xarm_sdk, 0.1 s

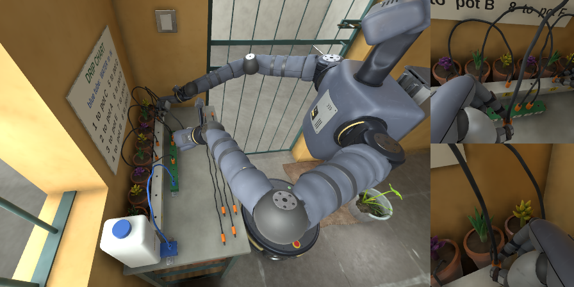R 803 -134 81, 31 56 -76, 91 -41 7, 1, tips 16 36 124, 16 59 126, 7 45 62, -10 43 56, -22 42 51. L 606 64 185, 10 -71 -70, -92 -34 20, 1, tips 14 -35 124, 16 -58 126, 7 -45 62, -10 -43 56, -22 -42 51. Base. Camera 445 585 751, 5 -66 -75, -99 -14 6
right.set_servo_cartesian([802.8, -133.7, 80.6, 174.7, -40.0, 69.1])
right.set_gripper_position(6)
right.move_thumb(16.5, 36.2, 123.8)
right.move_index(15.9, 58.7, 125.9)
right.move_middle(6.9, 45.3, 62.3)
right.move_ring(-10.0, 42.8, 55.8)
right.move_little(-21.9, 42.1, 50.6)
left.set_servo_cartesian([606.3, 64.1, 184.7, 163.8, -43.2, -58.6])
left.set_gripper_position(13)
left.move_thumb(14.4, -35.1, 123.9)
left.move_index(16.3, -58.0, 126.2)
left.move_middle(6.7, -45.1, 62.3)
left.move_ring(-10.4, -43.0, 55.6)
left.move_little(-22.0, -41.7, 50.5)
base.move(0.0, 0.0, 0.0)

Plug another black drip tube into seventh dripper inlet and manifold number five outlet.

right.set_servo_cartesian([802.7, -133.8, 79.1, 175.1, -39.6, 68.9])
right.set_gripper_position(19)
right.move_thumb(16.5, 34.7, 123.8)
right.move_index(15.9, 60.3, 125.9)
right.move_middle(6.9, 44.8, 62.7)
right.move_ring(-10.1, 42.4, 56.0)
right.move_little(-21.5, 42.1, 50.6)
left.set_servo_cartesian([607.2, 63.9, 184.3, 163.7, -43.2, -58.6])
left.set_gripper_position(0)
left.move_thumb(15.7, -50.0, 119.0)
left.move_index(18.3, -42.2, 120.5)
left.move_ring(-10.2, -42.6, 55.8)
left.move_little(-21.4, -41.3, 50.9)
base.move(0.1, 0.0, 0.0)
